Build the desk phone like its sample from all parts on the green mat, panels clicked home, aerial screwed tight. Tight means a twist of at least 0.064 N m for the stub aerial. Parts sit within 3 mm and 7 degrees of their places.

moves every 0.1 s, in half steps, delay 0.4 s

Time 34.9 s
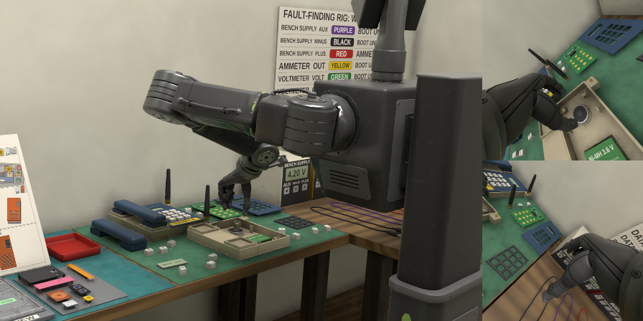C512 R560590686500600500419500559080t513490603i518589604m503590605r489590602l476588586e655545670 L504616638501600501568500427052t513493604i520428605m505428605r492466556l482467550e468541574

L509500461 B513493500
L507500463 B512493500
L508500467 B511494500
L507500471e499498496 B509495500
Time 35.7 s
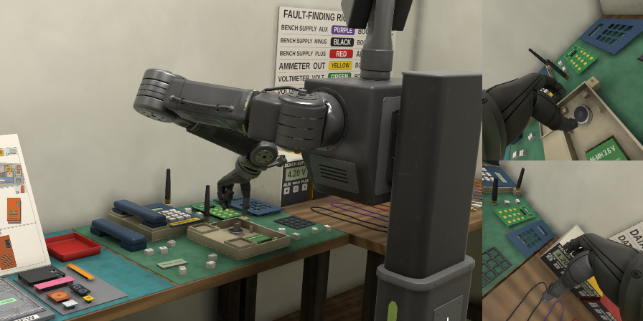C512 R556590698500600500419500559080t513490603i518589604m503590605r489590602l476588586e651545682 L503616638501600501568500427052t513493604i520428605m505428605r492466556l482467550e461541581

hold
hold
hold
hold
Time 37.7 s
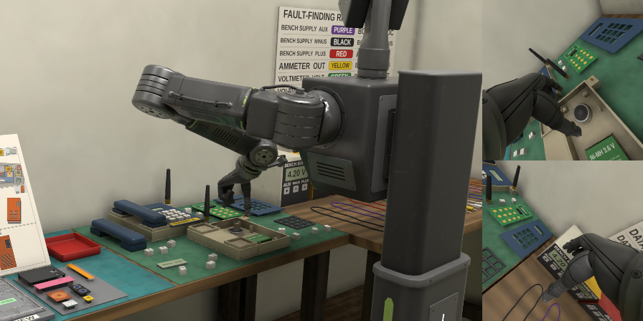C512 R556590701500600500419500559080t513490603i518589604m503590605r489590602l476588586e651545686 L503616637501600500568500427057t513507604i515413605m505460576r492466556l482467550e461540584

R502498488 L504482521500518500500t500497501i499503501e507468505
R503504484 L510478545500538500500e506462503
R502514488 L516484568502560500500e507468505
R501518492 L517492584502576500500e510476510
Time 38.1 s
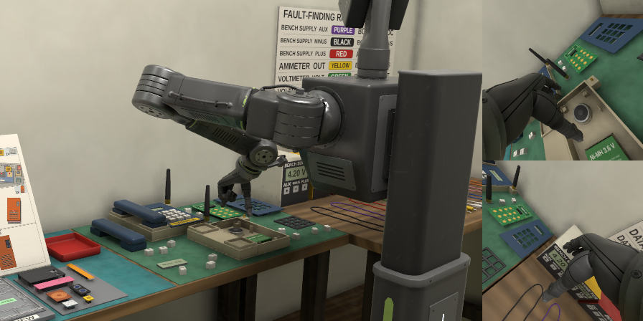C512 R556590701500600500419500559080t513490603i518589604m503590605r489590602l476588586e651545686 L503616637501600500568500427061t513511603i513411604m505463563r492466556l482467550e461540584

L515496596502586500500e510476512
L506500599500588500500e518474522
R501500496 L496500599500590500500e527466531
L486500587502580498500
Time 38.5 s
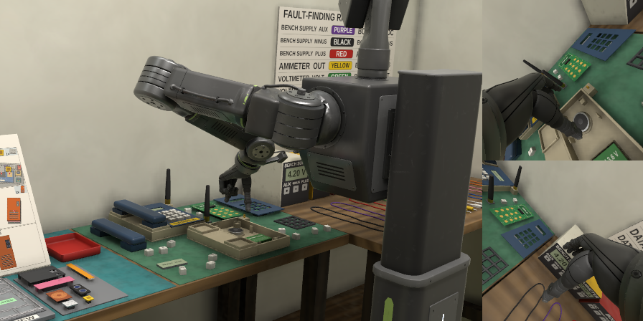C512 R556591700500600500419500559080t513490603i518589604m503590605r489590602l476588586e651545685 L505614643501600500555499416057t512508604i512414605m505463562r492466556l482467550e462535585

L481498568504564499500e531466532
L479498549504550499500e531472530
L479498539504540499500e535472533
L477498538504538499500e522492524
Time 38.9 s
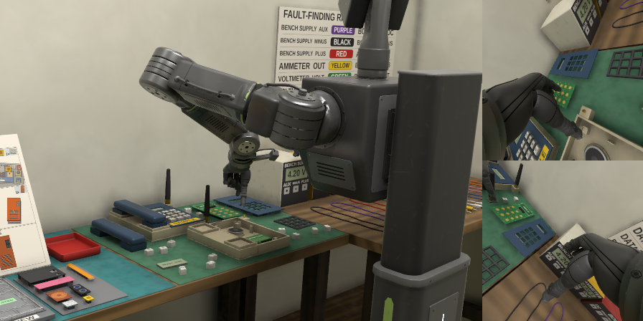C512 R556593700500600500419500559080t513490603i518589604m503590605r489590602l476588586e651546685 L506614659500600498509498400056t512508604i512414605m505463562r492466556l482467550e465530589

L471498546504544501500
L460500554504556501500
L449508556500566500500
L441524554500570498500
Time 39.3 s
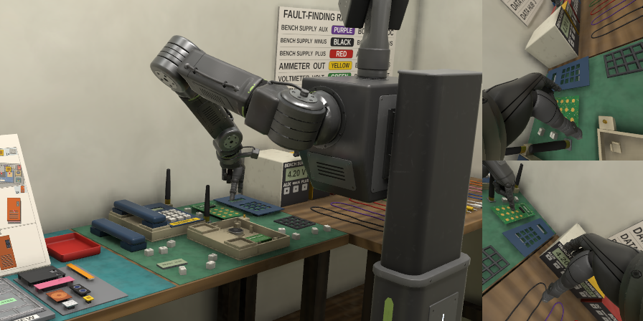C512 R556593700500600500419500559080t513490603i518589604m503590605r489590602l476588586e651546685 L503615669500600499475499403056t512508604i512414605m505463562r492466556l482467550e470524595

L450540548500562498500
R502500498 L470556531502540498500
L485556514
L494540501
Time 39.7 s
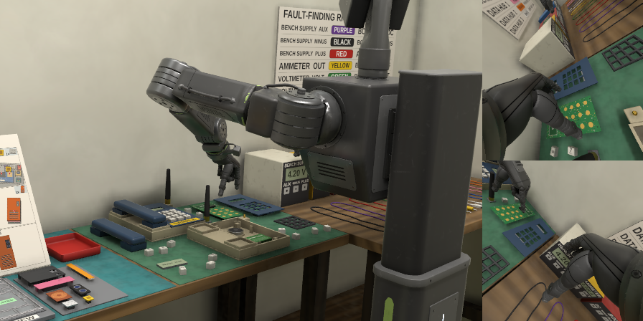C512 R556593700500600500419500559080t513490603i518589604m503590605r489590602l476588586e651546685 L497615678499600499449499414056t512508604i512414605m505463562r492466556l482467550e466540594

hold
hold
hold
hold
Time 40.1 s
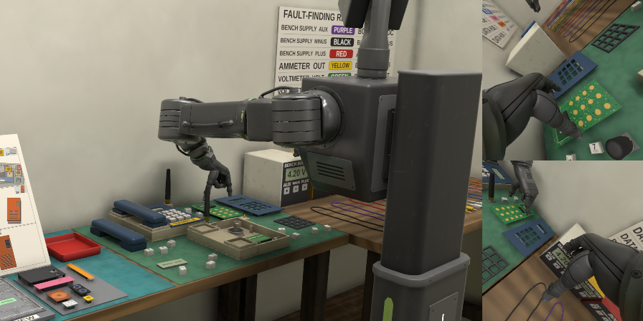C512 R556593700500600500419500559080t513490603i518589604m503590605r489590602l476588586e651546685 L491623685501600499428500431056t512508604i512414605m505463562r492466556l482467550e471558600

hold
hold
L498506498502502500500
L498516498
